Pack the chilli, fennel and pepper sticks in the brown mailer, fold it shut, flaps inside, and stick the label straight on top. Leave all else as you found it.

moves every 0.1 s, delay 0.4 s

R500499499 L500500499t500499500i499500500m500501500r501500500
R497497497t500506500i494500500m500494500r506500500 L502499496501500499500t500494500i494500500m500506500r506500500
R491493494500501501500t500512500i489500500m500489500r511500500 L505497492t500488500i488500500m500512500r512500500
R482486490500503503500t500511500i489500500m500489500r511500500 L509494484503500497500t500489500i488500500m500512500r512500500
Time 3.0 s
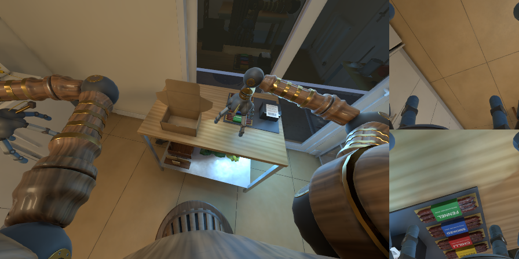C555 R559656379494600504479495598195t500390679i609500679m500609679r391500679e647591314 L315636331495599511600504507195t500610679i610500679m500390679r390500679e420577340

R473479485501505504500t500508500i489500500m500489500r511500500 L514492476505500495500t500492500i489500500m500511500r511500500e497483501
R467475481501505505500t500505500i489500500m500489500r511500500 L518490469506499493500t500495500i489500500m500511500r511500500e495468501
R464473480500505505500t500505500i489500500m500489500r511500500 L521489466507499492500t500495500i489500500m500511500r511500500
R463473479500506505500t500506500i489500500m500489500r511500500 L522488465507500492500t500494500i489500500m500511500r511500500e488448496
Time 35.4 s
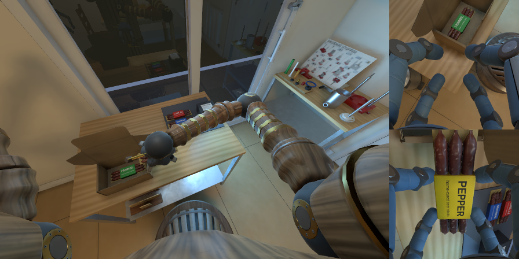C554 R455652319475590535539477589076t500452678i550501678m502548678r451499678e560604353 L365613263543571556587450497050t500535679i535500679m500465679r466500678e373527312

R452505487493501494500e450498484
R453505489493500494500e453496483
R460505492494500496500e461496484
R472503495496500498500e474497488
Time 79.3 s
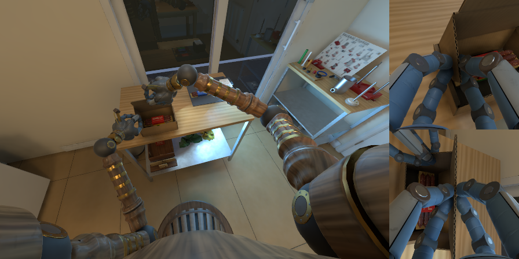C554 R442623384428564525528495596007t500487680i515501680m501514680r487499680e588614345 L414656379510540591568430523005t500512679i513498679m502488679r489502679e451678234

hold
Rt500516490i481497488
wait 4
R501498498
hold
hold
Ri481496488m498477485r523502485 Li486502492m498512493r512498493
R501499499500501500500 L501502500t500495498i493501497m499506497r506499497
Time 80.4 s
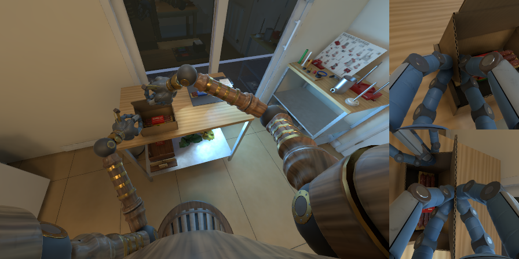C554 R442623384428565525528495596002t500490679i513501677m501511679r488500679e588614345 L414656378510540591568430523005t500512679i513498679m502488679r489502679e451678234

R501499499501502500500 Lt500501500i501500500m500499500r499500500
R501500499501502500500 L500502500
L500502499t500501500i502500500m500498500r499500500
R501502498503500501500 L500501496t500502500i502500500m500498500r498500500
R501503497506500502500i481495488m497476484 L501500491t500503499i503500499m500497499r497500499
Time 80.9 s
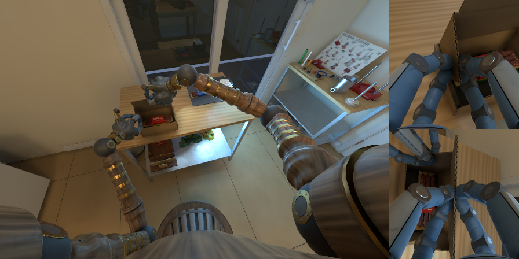C554 R442623384428565525529495596002t500490679i513501677m501511679r489500679e588615345 L414656378510540591567430523006t500513679i514498679m502488679r488502679e451678234

R502504496507500502500 L503498483t500509499i508501500m499492500r489499499
R502504496507500502500 L504496477t500513499i512501499m499486500r482498498
R501504496508500502500e506511492 L501494476498501499500t500516500i516501500m499482501r481498500
R501504496508500502500e506510492 L495490478496503498500t500517500i518501500m499481500r482499500
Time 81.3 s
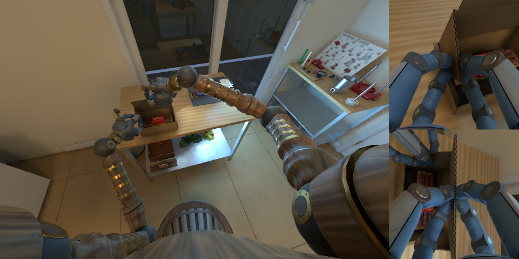C554 R443623384428563528530493595002t500490679i513501677m501511679r489500678e588616344 L414657378511541591568430523010t500515680i516498680m502486679r486502680e451678234

R501505496507500502500 L483485485494504497500t500517500i519501500m499481500r483499501
R501505496507501502500 L472482493492505495500t500517500i519501500m499481500r483500500
R501504496506501501500 L470482502491505494500t500517501i518500501m500482501r483500501
R501504497506500501500i481494488m496477485r522503485 L475486513491505495500t500517500i518500500m500482500r482500500
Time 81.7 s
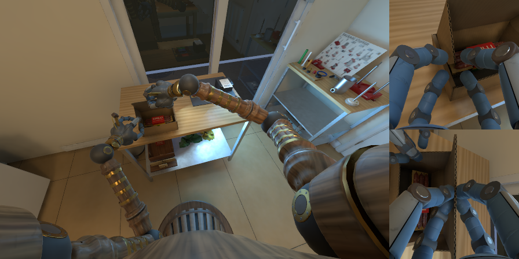C554 R443624383426557534530484594002t500490679i513501678m501511678r489499678e591621341 L415655369511541590567430524037t500529678i527499678m501473678r471501678e458677231

R501504497506500501500 L479488520491505496500t500513500i515500500m500485500r485500500
R501505497506500501500 L482489524492505495500
R501505497506500502500 L483490529492505495500
R501505497506500502500 L483490533491505495500
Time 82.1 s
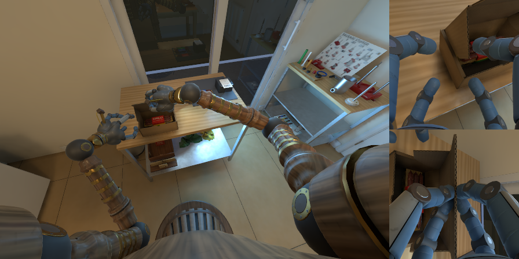C554 R443626381424552540532476592002t500490679i513501678m501511678r489499678e593626337 L406649366520550585564428527082t500551679i550500679m500450679r450500679e438678239

R501506497507500502500e504511490 L483489537491505495500
R501507497507500502500 L483489539491505494500
R501507497508500502500i481492488m495477485r522504486 L491491541491505494500
R501506497508500502500 L504494543491505495500
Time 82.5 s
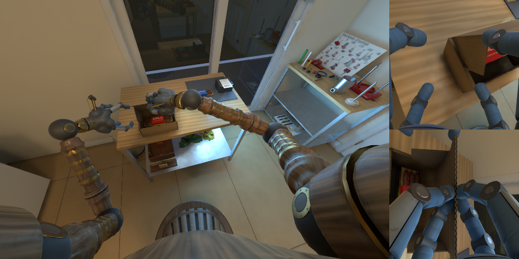C554 R444626380423546544532468589001t500490679i513501678m501511678r489499678e594631333 L398645377530558575561427532109t500564679i564500679m500436679r436500679e409672252

R502506496508500502500 L516497545492505495500
R502506497508500502500 L522498545492504495500
R501506497508500502500 L528502539491504495500
R501507497507500502500 L533507532491505495500
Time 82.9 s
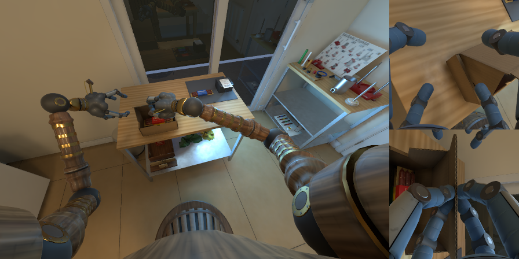C554 R444628379422539548533460586001t500490678i513501678m501511678r489499678e596636328 L391641393542566563557427538109t500564679i565500679m500435679r435500679e387657269

R501507497507500502500 L539512525490506494500
R501507498507500501500 L544516518488507493500
R501507498507500501500 L545518514487507493500
R501507499507500502500e501509487 L545518514488506493500e517480530
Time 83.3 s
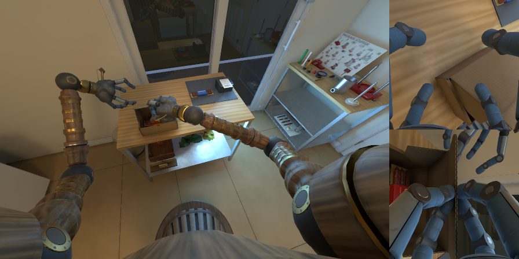C554 R445630378420531552535452581001t500490679i513501678m501511678r489499678e597643321 L400641412552570549554429544109t500564679i565500679m500435679r435500679e382642288

R501508499506500502500i481491488r522505486 L543517513489506493500e518479529
R501508498506500501500 L540517510489506494500e520479529
R501507499506500501500 L532517504492504496500
R500507499506500502500 L522516498497501498500
